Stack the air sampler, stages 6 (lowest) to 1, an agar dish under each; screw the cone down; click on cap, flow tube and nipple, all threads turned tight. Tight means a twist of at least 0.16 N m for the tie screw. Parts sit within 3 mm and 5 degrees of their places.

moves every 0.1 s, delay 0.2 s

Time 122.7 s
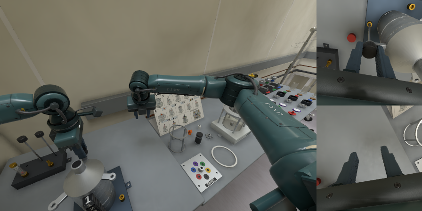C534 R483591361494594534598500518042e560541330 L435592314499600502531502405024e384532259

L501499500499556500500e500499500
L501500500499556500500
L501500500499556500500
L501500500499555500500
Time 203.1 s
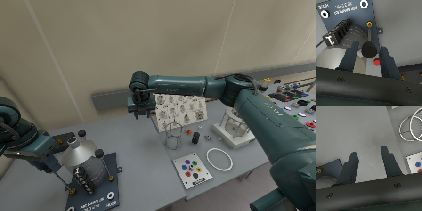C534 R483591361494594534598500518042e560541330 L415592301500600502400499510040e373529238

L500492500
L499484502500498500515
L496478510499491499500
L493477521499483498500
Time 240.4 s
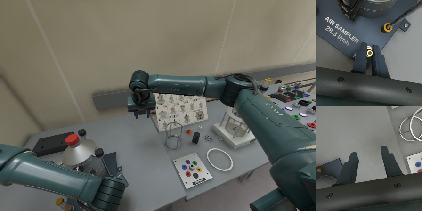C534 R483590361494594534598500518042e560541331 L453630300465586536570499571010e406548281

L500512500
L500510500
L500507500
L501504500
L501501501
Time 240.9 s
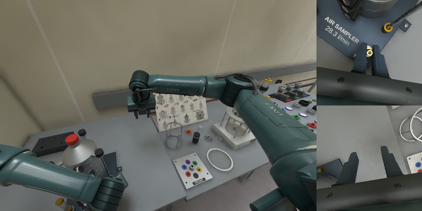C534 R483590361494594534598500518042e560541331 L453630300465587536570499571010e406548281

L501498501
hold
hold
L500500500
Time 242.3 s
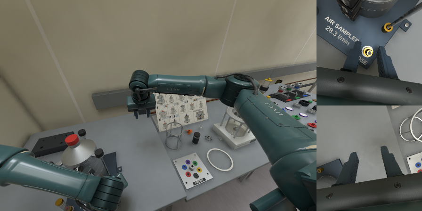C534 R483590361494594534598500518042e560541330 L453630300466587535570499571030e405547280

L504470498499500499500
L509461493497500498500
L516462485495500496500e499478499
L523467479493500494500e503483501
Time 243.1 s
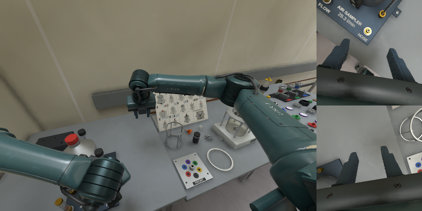C534 R483590361494594534598500518042e560541330 L462608292474593526570499571070e405535280

hold
L500500500
hold
hold
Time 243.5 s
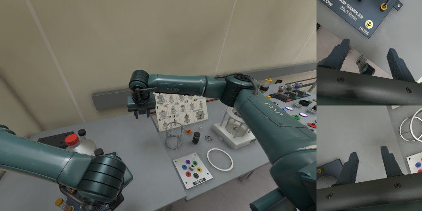C534 R483590361494594534598500518042e560541330 L464606290476594524570500571070e405535280

hold
hold
hold
hold
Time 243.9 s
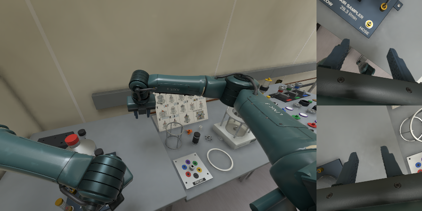C534 R483590360494594534598500518042e560541330 L464606290476594524570500571070e405535280

hold
hold
hold
hold
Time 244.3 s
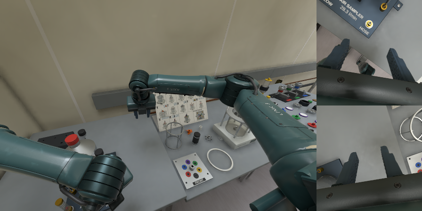C534 R483590361494594534598500518042e560541330 L464606290476594524570500571070e405535280

done
